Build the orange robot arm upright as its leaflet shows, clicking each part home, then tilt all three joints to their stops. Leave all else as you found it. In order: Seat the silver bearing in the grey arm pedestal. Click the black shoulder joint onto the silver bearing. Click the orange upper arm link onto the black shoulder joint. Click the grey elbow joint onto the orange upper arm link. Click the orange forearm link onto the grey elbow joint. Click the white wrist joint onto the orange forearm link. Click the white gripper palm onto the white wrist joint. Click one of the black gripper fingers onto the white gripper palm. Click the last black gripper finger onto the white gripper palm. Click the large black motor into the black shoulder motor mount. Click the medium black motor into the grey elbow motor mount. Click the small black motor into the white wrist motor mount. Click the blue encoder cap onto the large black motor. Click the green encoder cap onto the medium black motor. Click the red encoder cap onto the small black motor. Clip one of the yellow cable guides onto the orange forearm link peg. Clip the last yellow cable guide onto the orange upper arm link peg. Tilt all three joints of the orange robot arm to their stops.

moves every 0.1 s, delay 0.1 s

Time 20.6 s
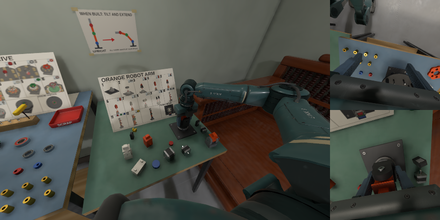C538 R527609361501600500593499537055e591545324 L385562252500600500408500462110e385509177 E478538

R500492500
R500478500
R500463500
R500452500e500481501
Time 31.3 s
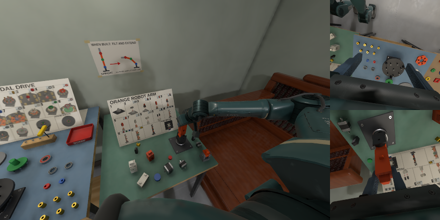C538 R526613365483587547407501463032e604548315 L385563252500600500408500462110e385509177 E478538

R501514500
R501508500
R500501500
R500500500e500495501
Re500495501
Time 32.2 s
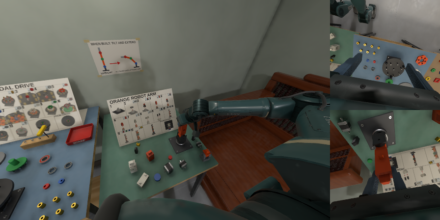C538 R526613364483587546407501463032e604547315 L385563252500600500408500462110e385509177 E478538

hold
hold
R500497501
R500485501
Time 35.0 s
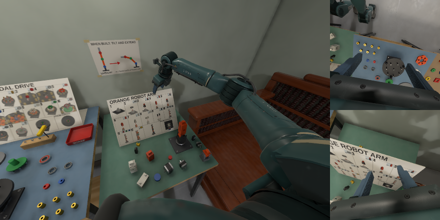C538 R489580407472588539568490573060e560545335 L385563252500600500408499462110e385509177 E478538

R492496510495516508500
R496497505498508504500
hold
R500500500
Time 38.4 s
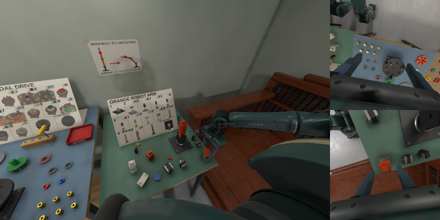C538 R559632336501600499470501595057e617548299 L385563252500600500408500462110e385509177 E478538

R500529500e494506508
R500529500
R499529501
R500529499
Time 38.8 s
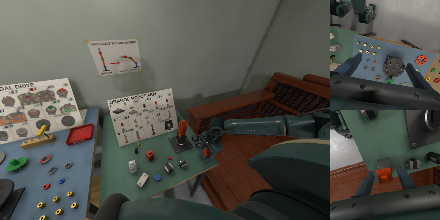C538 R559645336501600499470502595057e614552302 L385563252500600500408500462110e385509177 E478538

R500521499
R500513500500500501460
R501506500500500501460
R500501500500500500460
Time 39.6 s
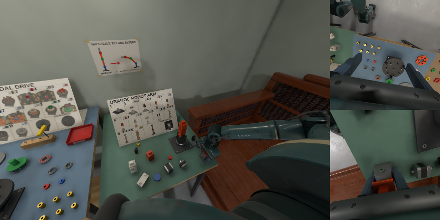C538 R559654336501600499470502595037e611556304 L385563252500600500408500462110e385509177 E478538

R500486500
R500472501501502500500
R497460502500509500500
R493452505500517500500
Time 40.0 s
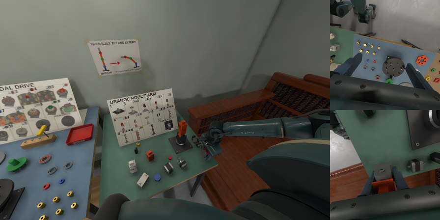C538 R559645336501600499473501596037e613553303 L385563252500600500408500462110e385509177 E478538

R489451509500524500500
R485454511499529500500
R480456513499532500500
R476460515500532500500
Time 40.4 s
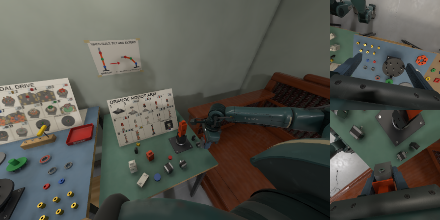C538 R553624340501600499512501599037e615549302 L385563252500600500408499462110e385509177 E478538

R474461517500532500500
R473462517500532500500e480499523
R471464519500532500500e477497525
R470467520500532500500e473498526
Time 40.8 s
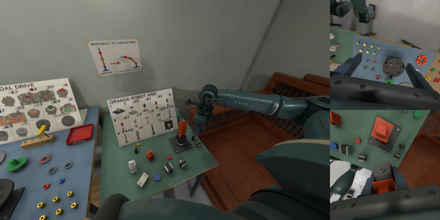C538 R542607348501600499557500582037e608549310 L385563252500600500408499462110e385509177 E478538

R471476522500532500500e471499525
R473486524500531500500
R478496522500525500500
R485505517501517500500
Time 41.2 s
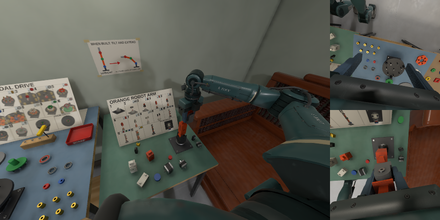C538 R529597358501600499588500547037e595548321 L385563252500600500408499462110e385509177 E478538

R493507509501508500500
R498505503
hold
hold
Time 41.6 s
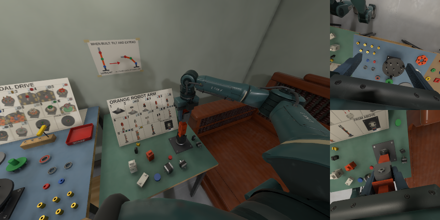C538 R526600361501600499593499537037e590549324 L385563252500600500408499462110e385509177 E478538

hold
R501504500
R501507499
R501506499
R500504500
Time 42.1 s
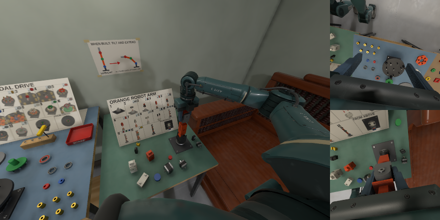C538 R527601361501600499593499537037e591550324 L385563252500600500408500462110e385509177 E478538

R500506500
R500510500
R500511500
R500511500
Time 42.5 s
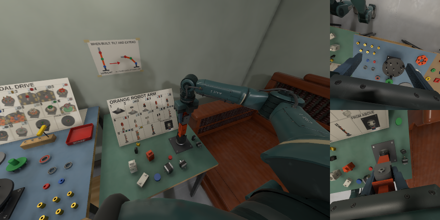C538 R527604361501600499593499537037e591551324 L385563252500600500408500462110e385509177 E478538

R500511500
R501512500
R501515500
R501516500
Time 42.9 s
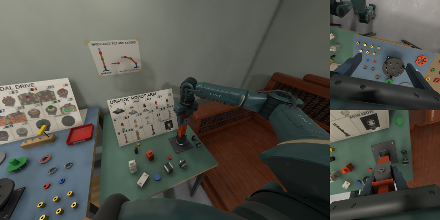C538 R527607362501600500593499537037e591552324 L385563252500600500408500462110e385509177 E478538

hold
R501515500
R501508500
R501502500
R500501500
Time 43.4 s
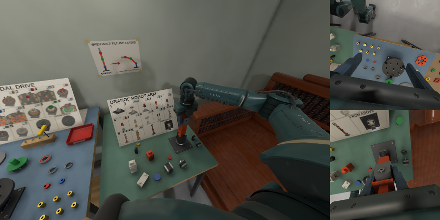C538 R527607361501600500593499537037e591552324 L385563252500600500408500462110e385509177 E478538

hold
hold
hold
R500501500500500500512
hold
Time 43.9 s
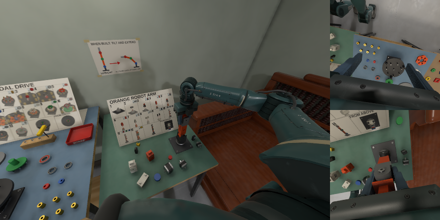C538 R527607361501600500593499537037e591552324 L385563252500600500408500462110e385509177 E478538

hold
hold
R500492500
R500479500
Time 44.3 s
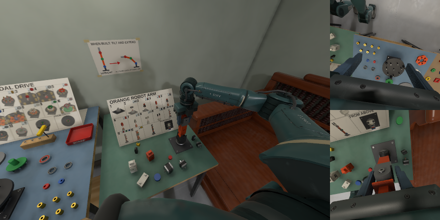C538 R527607361501600500593499537049e591552324 L385563252500600500408500462110e385509177 E478538

R500464500
R500453501
R496450498500499500500
R489451494
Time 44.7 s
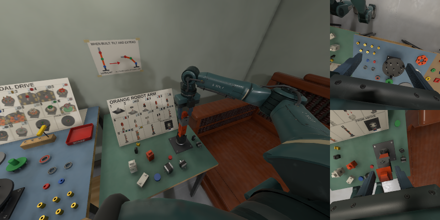C538 R527593361501600500593500537049e591547324 L385563252500600500408499462110e385509177 E478538

R479470488499497500500e485485509
R469501481499495500500e482498509
R466524477500494499500
R466535477500494500500
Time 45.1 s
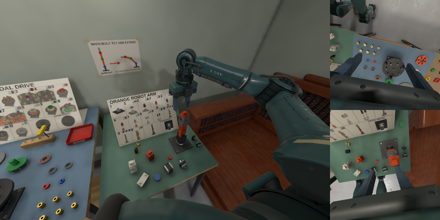C538 R518581356500600499591500542049e584543328 L385563252500600500408499462110e385509177 E478538

R469539478500495500500
R470540478500495500500
R471540479500494501504
R471540480500494501500
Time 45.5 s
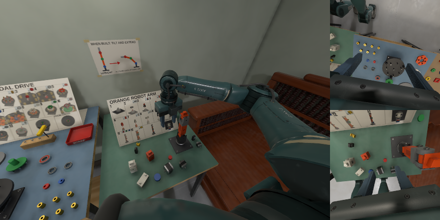C538 R503597346502600500587499549049e575550331 L385563252500600500408499462110e385509177 E478538

R471541481500495500500
R471542483500495500500
R472544488500495500500
R474546494500495501500
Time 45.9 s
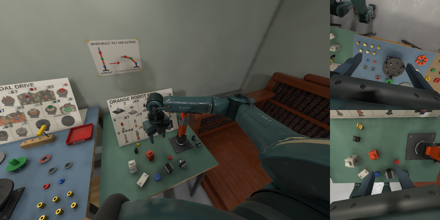C538 R491616338502600499582499557053e564560332 L385563252500600500408499462110e385509177 E478538

R479540498500495501500
R485531500500496500500
R491518502
R496508501
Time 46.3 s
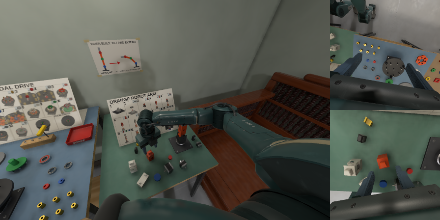C538 R481633336502600499578499562053e554568330 L385563252500600500408499462110e385509177 E478538

hold
hold
hold
R500510501
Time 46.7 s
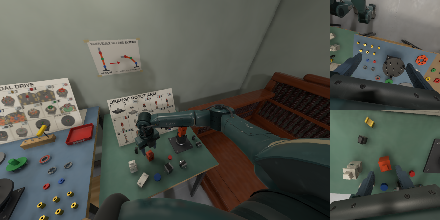C538 R480635336501600499578499563053e553569330 L385563252500600500408500462110e385509177 E478538

R500520501
R500524500
R500523500
R501523500
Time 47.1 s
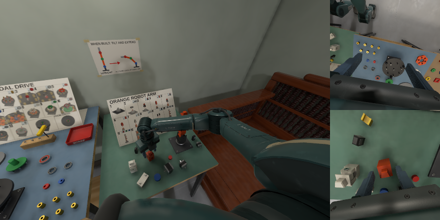C538 R480644336502600499578499563053e552572329 L385563252500600500408500462110e385509177 E478538

R501523500500500501500
R500517500
R500510500500500500460
R500505500501500500460
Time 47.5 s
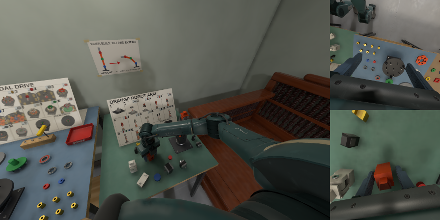C538 R481652336501600499578500563053e551576327 L385563252500600500408499462110e385509177 E478538

R500501500500500500460
R500500500500500500460
hold
hold
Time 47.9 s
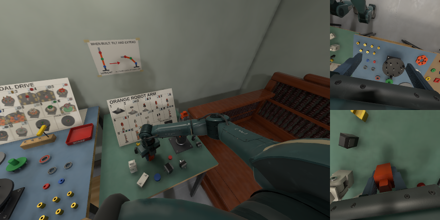C538 R480653336501600500578500563033e551576326 L385563252500600500408500462110e385509177 E478538

R500497500
R500485500
R502471501
R510461505500501500500
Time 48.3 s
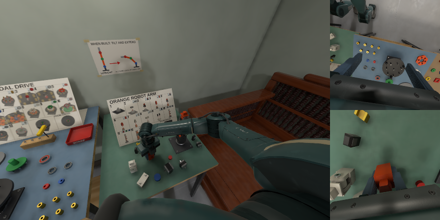C538 R481648336501600500578500563033e552575327 L385563252500600500408500462110e385509177 E478538

R519455510500503500500
R524453514499504500500e527473508
R527455515499505500500
R528454515500505500500
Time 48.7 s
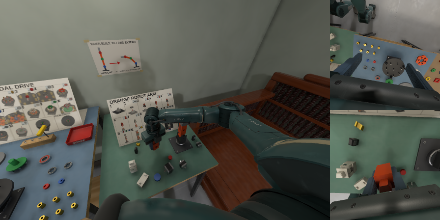C538 R489629341500600500581500559032e561566330 L385563252500600500408500462110e385509177 E478538

R528454514500505499500
R527454514499505499500
R526454515499505499500
R526454515500505500500
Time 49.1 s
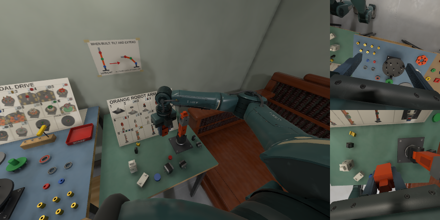C538 R501608348500600499585500552032e573555331 L385563252500600500408500462110e385509177 E478538

R526454514500505500500
R527455514500505499500
R528457515500505499500
R532462518500506500500
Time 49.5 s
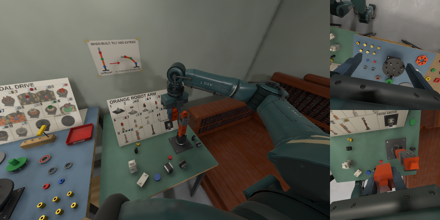C538 R513588354501600500589500545032e581547329 L385563252500600500408500462110e385509177 E478538

R533473519500506500500
R526494515500505500500
R516511509500503500500
R507512504
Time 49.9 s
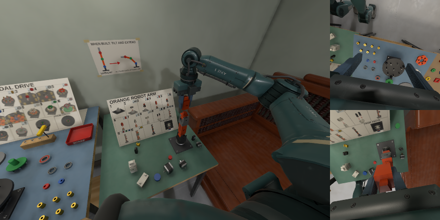C538 R525580361500600499592500538033e588542326 L385563252500600500408500462110e385509177 E478538

R502506502
R500503500
hold
R500500500
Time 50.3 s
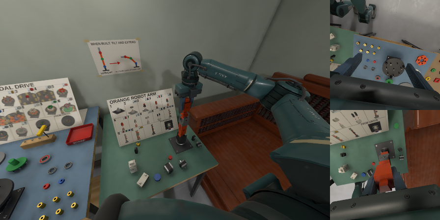C538 R526583361500600499593500538033e590543325 L385563252500600500408500462110e385509177 E478538

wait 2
R500503499500501499500
R500506499499501499500
R500506499
R500504500
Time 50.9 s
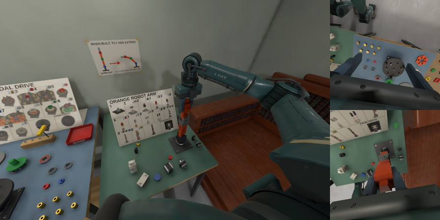C538 R526584361501600499593500537033e589544325 L385563252500600500408500462110e385509177 E478538

R500507500
R500510500
R500511500
R500511500
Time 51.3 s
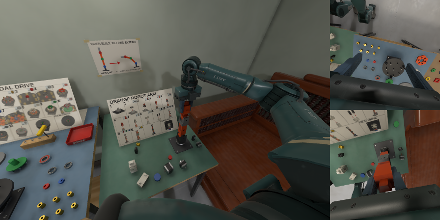C538 R526587361501600498593500537033e590545325 L385563252500600500408500462110e385509177 E478538

R501512500
R501512500
R501513500
R501514500
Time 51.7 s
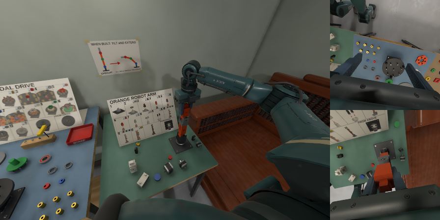C538 R527590362500600499593500537033e590546325 L385563252500600500408500462110e385509177 E478538

R501514500
R501513500
R501507500
R500501500
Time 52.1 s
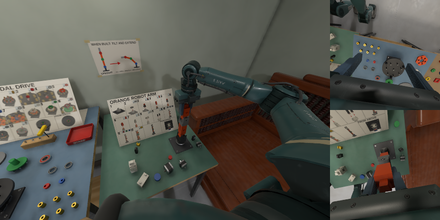C538 R527590362501600499593500537033e590546325 L385563252500600500408500462110e385509177 E478538

R500499500
hold
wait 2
R500499500500500500512
hold
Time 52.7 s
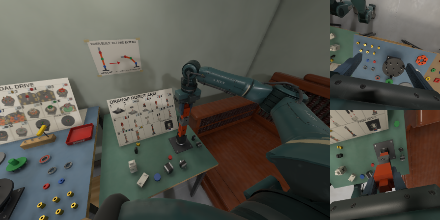C538 R527590361501600499593500537033e590546325 L385563252500600500408500462110e385509177 E478538

hold
hold
R500492500
R500478500
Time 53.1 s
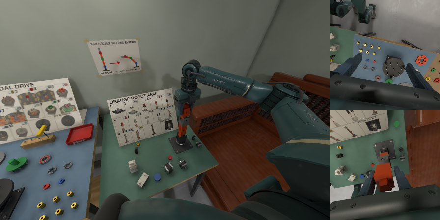C538 R527590361501600499593500537045e590546325 L385563252500600500408500462110e385509177 E478538

R499462500e495483504
R498449499500498499500e493470504 Le500500499
R490453494500490499500e491466504
R477471486500477500500e485475506
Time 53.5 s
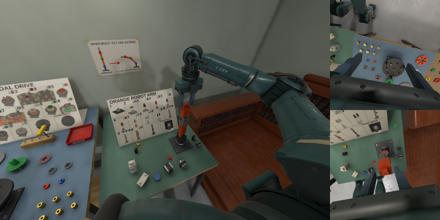C538 R526574361501600499592499538045e588538326 L385563252500600500408499462110e385509177 E478538

R471492483500468500500e484483506
R471508483500465500500e485493506
R472518483500465500500e484502507
R473524484500466500500
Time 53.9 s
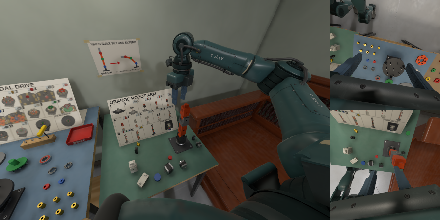C538 R515568354501600499567500574045e582531329 L385563252500600500408500462110e385509177 E478538

R474526485500465501500
R474528484500464501500
R474529485500465500500
R474529485500466500500
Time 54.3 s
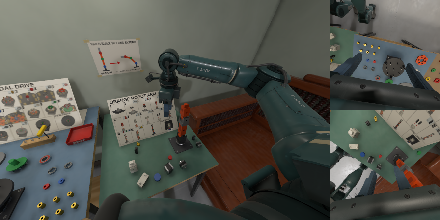C538 R503580347501600500519500598045e575535332 L385563252500600500408499462110e385509177 E478538

R474529485500466500500
R475530485500465500500
R475530485500464500500
R475529486500465501500
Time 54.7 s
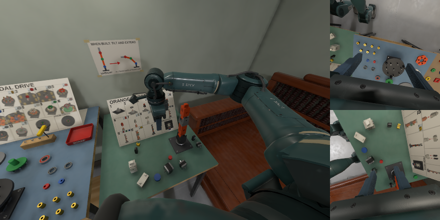C538 R491593341502600500466501594045e565541334 L385563252500600500408499462110e385509177 E478538

R474529485500465501500
R474529485500465500500
R474530485500465500510
R474530485500465500500
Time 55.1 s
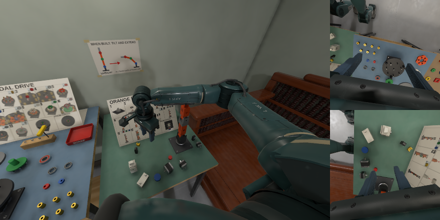C538 R480606334501600500423501563045e554548335 L385563252500600500408499462110e385509177 E478538

R476529486500465500500
R476529486500465500500
R475530485500465501500
R476530485500465501500
